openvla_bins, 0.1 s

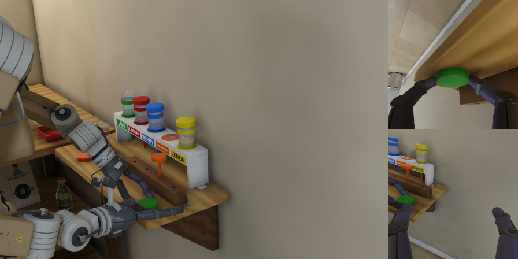R -93 173 1297, 64 -10 76, 77 4 -64, 126, tips 0 -74 146, 0 74 147. L -128 192 1522, 66 74 13, 24 -37 90, 49, tips 0 32 146, 0 -33 146. Base. Camera 741, -4 -93 -36

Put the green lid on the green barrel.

128 128 128 128 128 128 255 128 128 128 128 128 128 127 120 127 128 128 128 68 128 128 128 128 128 128 128 128 128
